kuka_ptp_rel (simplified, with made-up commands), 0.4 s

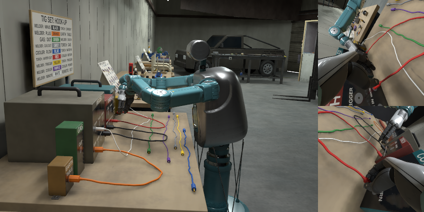R joints 90 29 -66 68 98 -73 -60, 640 -123 858, 16 0 -99, 0 100 0, 11, tips 15 32 124, 23 58 125, 7 58 125. L joints 97 38 -74 102 85 -62 -27, 576 82 910, 31 4 -95, -12 99 0, 27, tips 14 -26 125, 24 -68 126, 7 -68 125. Torso joints 173. Base. Camera 320 1857 1324, 3 -98 -21, -100 -4 3

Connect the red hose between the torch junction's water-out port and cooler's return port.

R: PTP_REL {A1 0.35, A2 -1.13, A3 0.18, A4 -2.47, A5 0.09, A6 -0.43, A7 -1.32}
R: GRIP(0.0)
L: PTP_REL {A1 1.33, A2 3.36, A3 1.52, A4 9.88, A5 -0.77, A6 -2.30, A7 7.59}
L: GRIP(29.3)
